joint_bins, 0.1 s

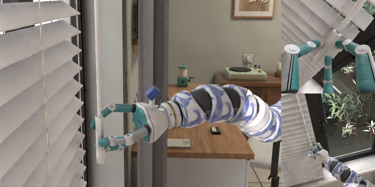R joints -104 16 9 19 -22 -17 121, 171 773 1215, 33 93 -18, 94 -33 0, 37, tips 0 -27 147, 22 13 146, -23 13 146. Torso joints 677. Camera -455 1220 1503, 72 -65 -25, -67 -75 0

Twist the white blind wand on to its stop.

135 128 128 129 155 130 106 67 128 128 128 128 128 128 128 128 128 128
